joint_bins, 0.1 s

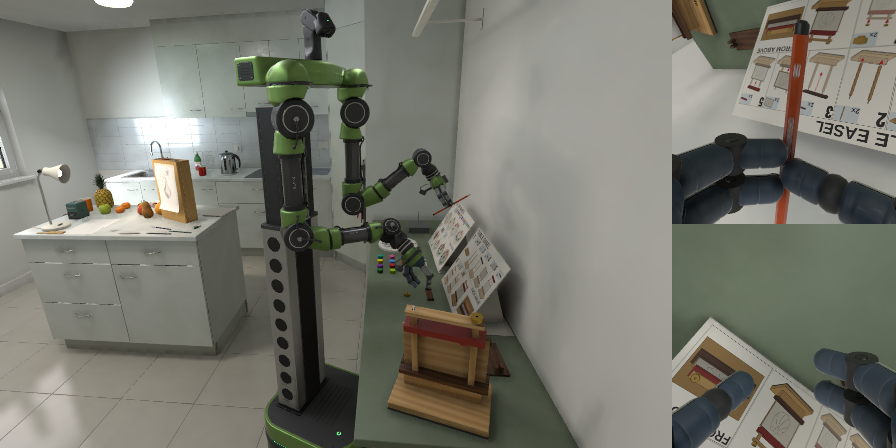R joints -46 -8 98 -47 -61 -95, 437 33 963, 28 19 -94, -91 37 -19, 38, tips 0 -28 145, 12 27 146, -12 27 147. L joints 25 -8 137 0 -95 -99, 468 301 1193, 58 -43 -69, 10 88 -47, 0, tips 0 7 128, 12 -7 130, -12 -7 130. Torso joints 829. Base. Camera 773 -1192 1618, -47 83 -32, 88 48 -3

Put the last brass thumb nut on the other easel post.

119 133 117 128 134 126 77 128 128 128 128 128 128 128 128 128 128 128 128 128 128 128 0 128 128 128 128 128 128 128 128 128 128 128 128 128
